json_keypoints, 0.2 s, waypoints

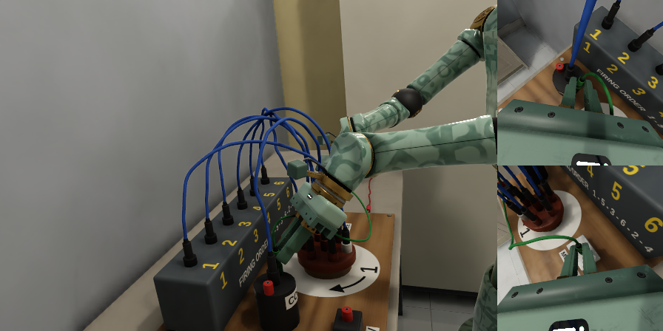R 589 115 883, 43 56 -71, 79 -61 0, 10. L 683 418 927, 68 21 -71, 30 -95 0, 15. Base. Camera 623 1001 1266, 16 -95 -29, -98 -12 -14
{"right": {"points": [537.2, 48.1, 968.2, 576.6, 124.0, 882.7, 600.5, 105.5, 882.6]}, "left": {"points": [602.1, 392.7, 1012.3, 688.4, 400.8, 927.5, 678.0, 434.3, 927.3]}, "base": [0.0, 0.0, 0.000]}

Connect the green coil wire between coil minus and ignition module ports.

{"right": {"points": [527.9, 36.3, 983.2, 561.6, 117.0, 898.0, 597.4, 89.3, 897.9]}, "left": {"points": [588.7, 387.9, 1025.3, 676.6, 391.4, 940.6, 663.2, 434.4, 940.4]}, "base": [0.0, -0.1, 0.000]}
